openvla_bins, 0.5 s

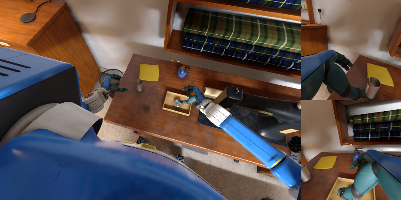R 169 -26 716, -68 4 73, 36 -85 38, 41, tips 15 8 124, 15 85 125, 6 43 74. L -155 -89 730, 63 -5 77, 50 79 -36, 68, tips 15 -5 125, 21 -89 125, 4 -88 126. Camera 752, 0 -43 -90

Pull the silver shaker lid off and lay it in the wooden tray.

done
